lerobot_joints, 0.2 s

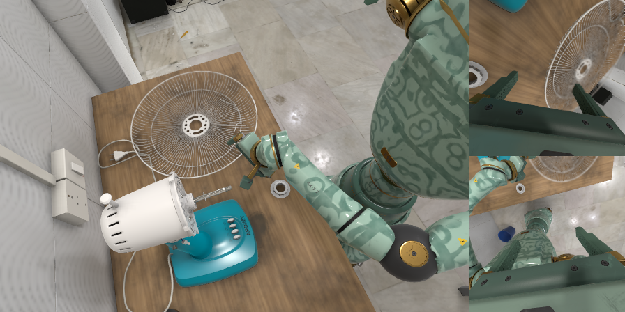R joints 154 44 -94 105 -96 147 -169, 284 -202 505, 0 0 -100, 0 -100 0, 110. L joints 78 1 -85 73 87 -68 118, 515 -147 93, 22 -47 -85, 39 -76 52, 110. Torso joints 377. Camera 615 191 782, -9 -45 -89, -94 33 -7
{"right_j1.pos": 153.8, "right_j2.pos": 44.4, "right_j3.pos": -93.9, "right_j4.pos": 105.4, "right_j5.pos": -96.4, "right_j6.pos": 146.8, "right_j7.pos": -168.6, "right_grip.pos": 100, "left_j1.pos": 77.7, "left_j2.pos": 0.6, "left_j3.pos": -85.3, "left_j4.pos": 72.7, "left_j5.pos": 86.6, "left_j6.pos": -67.8, "left_j7.pos": 118.4, "left_grip.pos": 100, "t1.pos": 376.5}

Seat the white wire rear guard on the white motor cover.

{"right_j1.pos": 153.8, "right_j2.pos": 44.4, "right_j3.pos": -93.9, "right_j4.pos": 105.4, "right_j5.pos": -96.5, "right_j6.pos": 146.8, "right_j7.pos": -168.7, "right_grip.pos": 100, "left_j1.pos": 76.1, "left_j2.pos": -2.4, "left_j3.pos": -85.6, "left_j4.pos": 67.8, "left_j5.pos": 85.3, "left_j6.pos": -66.0, "left_j7.pos": 116.0, "left_grip.pos": 64, "t1.pos": 376.5}
